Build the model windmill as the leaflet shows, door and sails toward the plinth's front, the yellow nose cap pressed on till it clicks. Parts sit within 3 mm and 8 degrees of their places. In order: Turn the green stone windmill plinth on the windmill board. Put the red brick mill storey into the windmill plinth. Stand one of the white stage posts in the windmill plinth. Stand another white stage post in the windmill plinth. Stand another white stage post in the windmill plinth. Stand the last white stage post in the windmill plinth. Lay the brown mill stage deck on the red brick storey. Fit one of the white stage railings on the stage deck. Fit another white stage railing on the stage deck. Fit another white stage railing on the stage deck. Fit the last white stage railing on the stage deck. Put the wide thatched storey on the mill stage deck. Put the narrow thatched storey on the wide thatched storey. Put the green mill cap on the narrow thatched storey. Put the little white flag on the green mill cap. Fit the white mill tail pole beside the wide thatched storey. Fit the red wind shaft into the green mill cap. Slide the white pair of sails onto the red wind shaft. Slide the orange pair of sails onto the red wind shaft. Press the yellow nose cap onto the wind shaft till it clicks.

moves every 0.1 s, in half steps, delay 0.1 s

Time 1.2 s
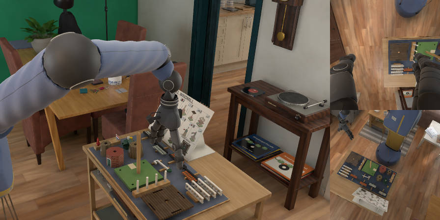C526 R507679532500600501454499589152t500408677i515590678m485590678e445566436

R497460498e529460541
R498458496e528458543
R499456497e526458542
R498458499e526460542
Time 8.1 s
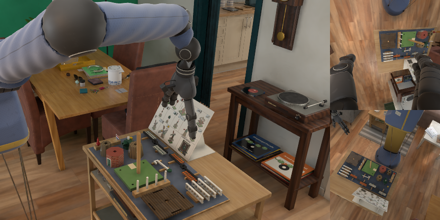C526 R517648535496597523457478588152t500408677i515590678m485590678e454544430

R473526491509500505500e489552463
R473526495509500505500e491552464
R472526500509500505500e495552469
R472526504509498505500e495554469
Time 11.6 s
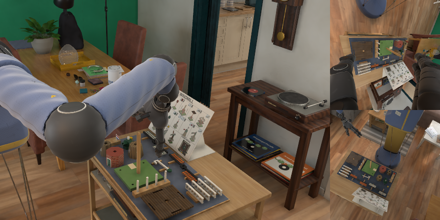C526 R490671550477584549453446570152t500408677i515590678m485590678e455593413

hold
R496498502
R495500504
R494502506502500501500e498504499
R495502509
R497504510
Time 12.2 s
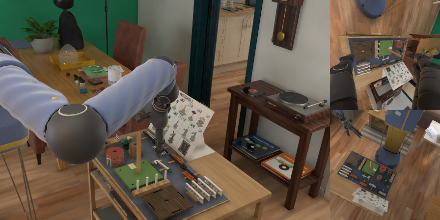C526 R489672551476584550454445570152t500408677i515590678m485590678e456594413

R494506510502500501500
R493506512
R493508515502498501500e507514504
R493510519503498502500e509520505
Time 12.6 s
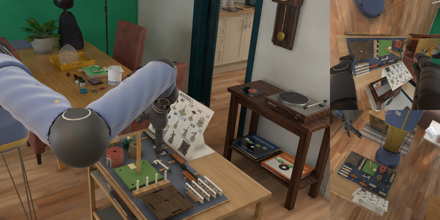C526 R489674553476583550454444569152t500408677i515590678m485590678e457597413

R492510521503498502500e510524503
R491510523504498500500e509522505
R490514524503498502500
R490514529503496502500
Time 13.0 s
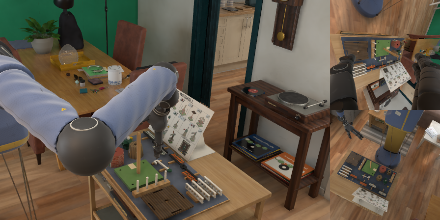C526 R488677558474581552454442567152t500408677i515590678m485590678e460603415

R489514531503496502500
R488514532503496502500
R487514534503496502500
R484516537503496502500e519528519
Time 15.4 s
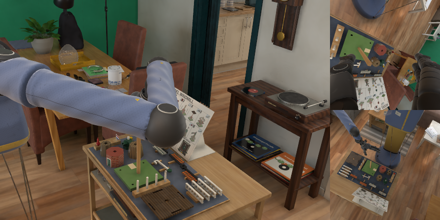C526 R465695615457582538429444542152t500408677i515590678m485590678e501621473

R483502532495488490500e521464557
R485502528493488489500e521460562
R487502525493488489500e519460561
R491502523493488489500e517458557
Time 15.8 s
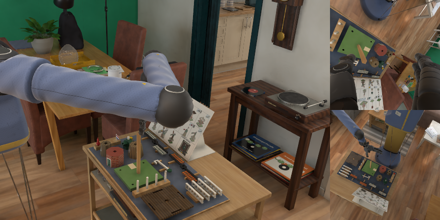C526 R462696621460587530421451538152t500408677i515590678m485590678e506613487

R495502520492490486500
R496500519492490486500e511450556
R498498515492490486500e508442552
R502496513492490486500e506446548
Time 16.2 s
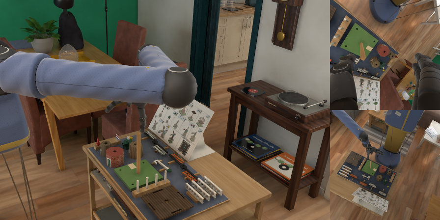C526 R462697625466591522414460533152t500408677i515590678m485590678e509604500

R504498509492492486500e503454546
R507496511492492486500e502450548
R509498508492492486500e500454542
R510496506492494486500e499454537
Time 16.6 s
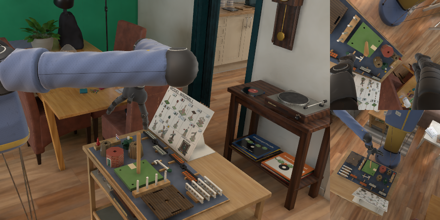C526 R464698627474595515409471529152t500408677i515590678m485590678e510592511

R510494503494494487500e494454536
R512492503494494487500e494454534
R513492501494496487500e493458531
R513492501493496489500e493460531
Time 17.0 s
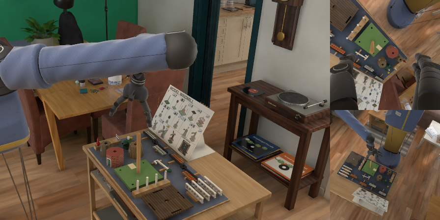C526 R467697628482598510406480527152t500408677i515590678m485590678e509582519

R513492501493496489500e493464531
R514492499495496490500e492466525
R514492499495496490500e492468521
R513490498496498491500e491472518
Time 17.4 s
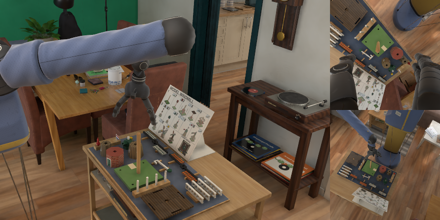C526 R471696628490599505404489524152t500408677i515590678m485590678e507573526

R510490499496498491500e492476516
R510492499495498492500e494480517
R508494498497498493500e494484513
R506492501499498495500
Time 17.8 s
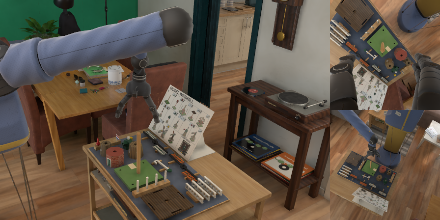C526 R474695627496600502403495523152t500408677i515590678m485590678e505567530

R503494499498500496500
R501496498498500496500
R501496498e497496505
Re497496501
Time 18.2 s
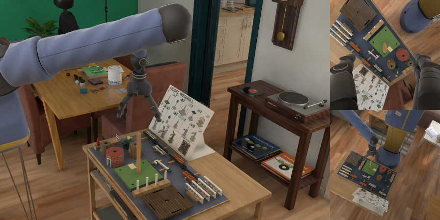C526 R476695627498600501403498522152t500408677i515590678m485590678e505565531

R497496501
hold
hold
R497504501t500501500i500499500m500499500
R497512501t500510500i500490500m500490500
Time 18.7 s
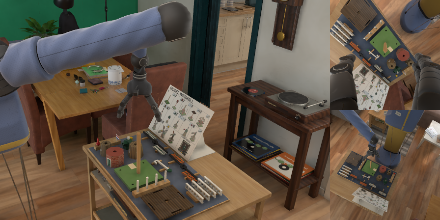C526 R476694627498600500403498522152t500408677i515590678m485590678e504564532

R497526501t500512500i500488500m500488500
R497536501t500511500i500489500m500489500
R496546500t500508499i500490499m500490499
R496548500t500507500i500489500m500489500
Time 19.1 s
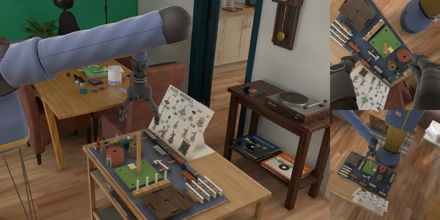C526 R476700627498600500403498522136t500420677i515578679m485578679e505568533

R496542500t500506500i500489500m500489500e505526510
R497530501t500506500i500489500m500489500
R497514501t500507500i500489500m500489500
R496504500t500507500i500489500m500489500
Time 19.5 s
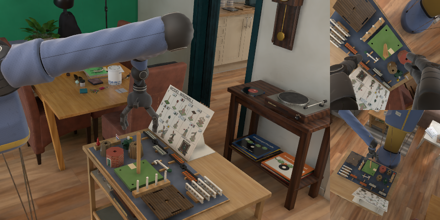C526 R476709627498600500403498522115t500428677i515566678m485566678e506573536

Rt500508500i500489500m500489500
R496498500498500499500t500509500i500488500m500488500
Rt500509500i500488500m500488500
Rt500509500i500488500m500488500
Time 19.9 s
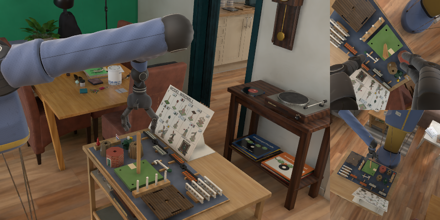C526 R476710627499600500403499522093t500437677i515552678m485552678e506573536

R497496501t500509500i500488500m500488500
Rt500509500i500488500m500488500
Rt500511500i500489500m500489500
Rt500511500i500494500m500494500
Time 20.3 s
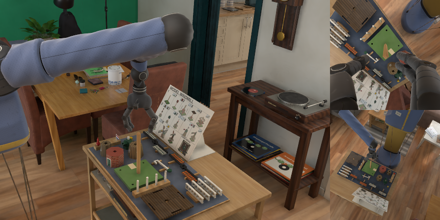C526 R476710627499600500403499522068t500448677i515538678m485538678e506573536

Rt500512500i500495500m500495500
Rt500512500i500498500m500498500
Rt500504499i500495499m500495499
R497500501t500502500i500499500m500499500
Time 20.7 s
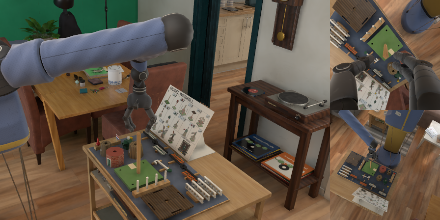C526 R476710627499600500403499522047t500462677i515531678m485531678e506573536

R497506501t500504499i500498499m500498499
R497514501t500513497i500493498m500493498
R497524501t500504500i500501500m500501500
R497532501502502501500
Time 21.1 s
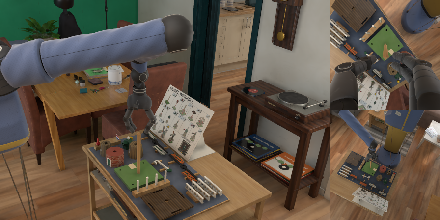C526 R476712627499600500403499522038t500468676i515528677m485528677e507575537

R497534501
R497532498
R496526500
R496522500e502514504
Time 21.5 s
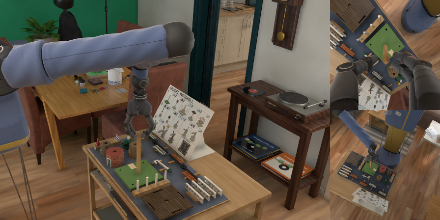C526 R476719627498600500403498523039t500468677i515530678m485530678e508580538

R497516501
R497508501
hold
hold
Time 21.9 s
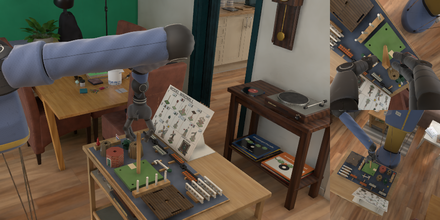C526 R476724627498600500403498523039t500468677i515530678m485530678e508582539

Rt500502500i500499500m500499500
Rt500505500i500496500m500496500
hold
Rt500505500i500496500m500496500
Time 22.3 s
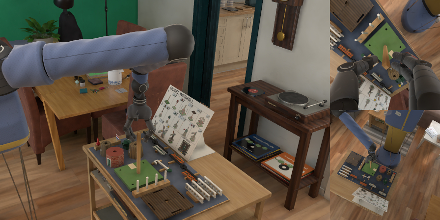C526 R476724627498600500403498523034t500471677i515528678m485528678e508582539

Rt500505500i500496500m500496500
Rt500505500i500496500m500496500
Rt500505500i500496500m500496500
Rt500505500i500496500m500496500
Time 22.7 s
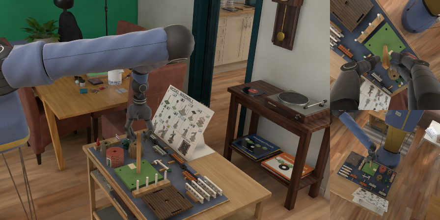C526 R476724627498600500403498523024t500477677i515523678m485523678e508582539

Rt500505500i500496500m500496500
Rt500505500i500496500m500496500
Rt500505500i500496500m500496500
Rt500499500i500496500m500496500
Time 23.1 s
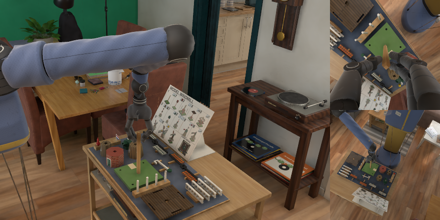C526 R476724627498600500403498523014t500482677i515519678m485519678e508582539

Ri500496500m500496500
Rt500499499i500496500m500496500
Ri500496500m500496500
Ri500496500m500496500
R497498501i500495500m500495500
Rt500499500i500495500m500495500
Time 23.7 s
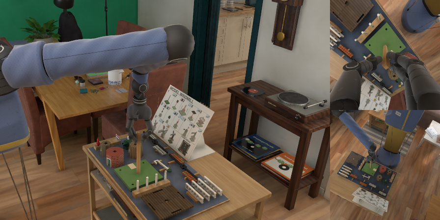C526 R476724627498600500403498523009t500481676i515513678m485513678e508582539

Ri500495500m500495500
Rt500507498i500496498m500495498
Rt500518493i500488494m500488494
Rt500527487i500481489m500481489
Rt500526487i500481490m500480489
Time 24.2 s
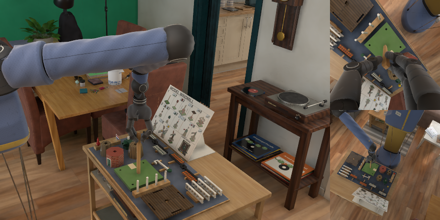C526 R476724627498600500403498523003t500483676i515508677m485509678e508582539

R497494501i500480490m500479490
R497488501t500520491i500485493m500484493
R497480501
R495470501t500522490i500482492m500481491
R495450501t500525487i500480490m500478489
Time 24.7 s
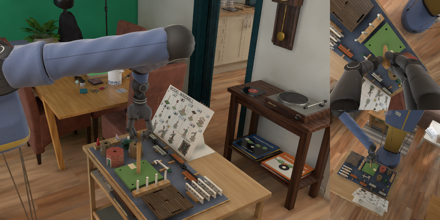C526 R476724627498600500403498523002t500484676i515508677m485509678e508582538

R496432502m500477488
R497422501t500525487m500478489e491454483
R496408500e489450484
R495410501e490456482
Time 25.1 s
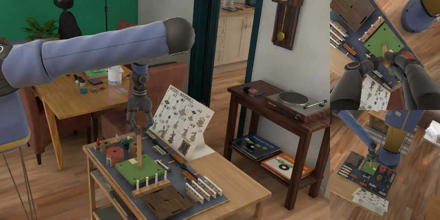C526 R476711627498600500403498523001t500485676i515507677m485510679e507576536

R496418502500498500500e489464487
R497436501500488500500e490470489
R497450501500476500500e491472492
R496466500500462500500e492478498
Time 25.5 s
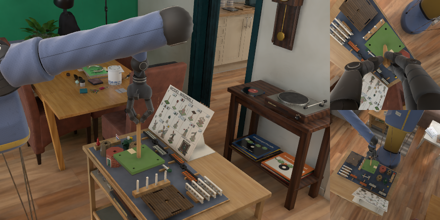C526 R476698627498600501401498517001t500485676i515507677m485510679e505567532

R494478499500448500500e495486501
R496484500500442500500e493486503
R496486500500440500500e495488501
R494486499500440500500e494492506
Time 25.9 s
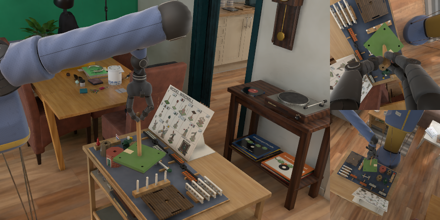C526 R476696627498600500402498479001t500485676i515507677m485510679e504563532

R494486499500440500500e495490504
R494488499500440500500e494490506
R494486499500442500500e495488501
R494486499500442500500e495488501
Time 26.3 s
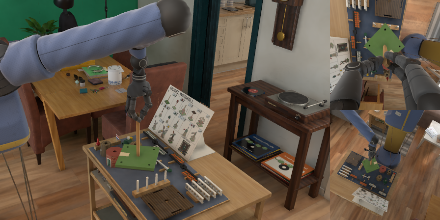C526 R475696626498600499421498438001t500485676i515507677m485510679e503561534

R494486499501440498500e493488503
R494488499501442498500e495488501
R494490499500444500500e495488501
R496498500500452500500e498498503
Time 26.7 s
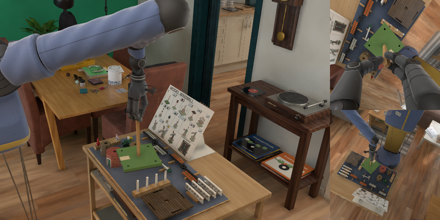C526 R475696626499600499455499411001t500485676i515507677m485510679e502558535

R496508500500464500500e501508505
R496524500500478500500e505520510
R496536500e508532514
R497544501e509534512
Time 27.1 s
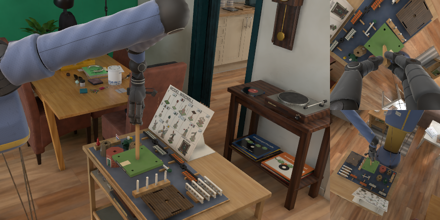C526 R474702626499600499477499403001t500485676i515507677m485510679e502559537

R497544501503500499500e512548507
R496540500e519568492
R497536498
R497526498500500500500
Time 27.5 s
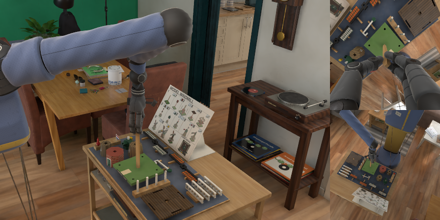C526 R474713626499600499477499403001t500485676i515507677m485510679e505570539

R495510501
R493498503
hold
hold
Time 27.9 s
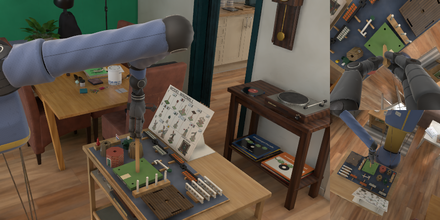C526 R474719626499600499477499403001t500485676i515507677m485510679e506575540

hold
R497492501
R497498501
R497502501
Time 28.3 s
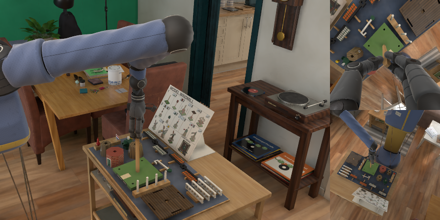C526 R474720626499600499477499403001t500485676i515507677m485510679e507576540

R497502501
R496500500
R494498499
hold
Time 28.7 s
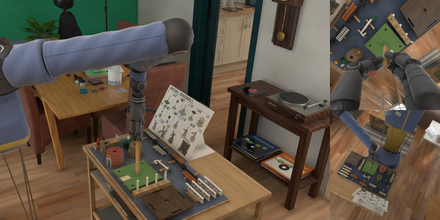C526 R475722626499600499477499403001t500485676i515507677m485510679e507577541

hold
R495506497t500513494i500490496m500489495
Rt500501500i500499500m500499500
Rt500498500i500502500m500502500
Rt500498500i500503500m500503500
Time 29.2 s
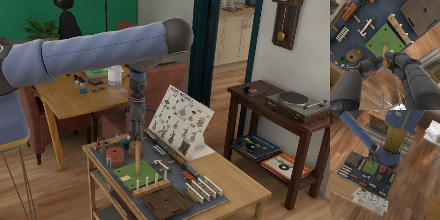C526 R475722626499600500477499403002t500484676i515507677m485510678e507578541

Rt500497500i500504500m500504500
Rt500493500i500512500m500511500
R496498500t500482500i500521500m500518500
Rt500476500i500527500m500524499
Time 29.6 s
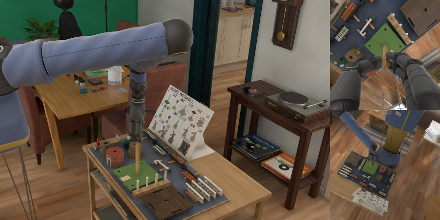C526 R474723626499600499477499403011t500480676i515512677m485515679e507578541

Rt500473500i500529500m500526499
Rt500473500i500528500m500527499
Rt500473500i500528500m500528500
Ri500521500m500522500
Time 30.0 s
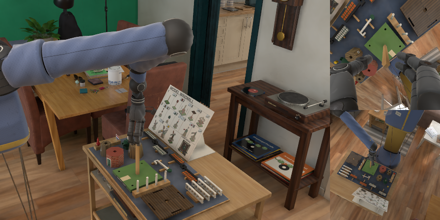C526 R474723626499600499477499403071t500450677i515544678m485544678e507578541

Rt500491500i500513500
hold
hold
hold
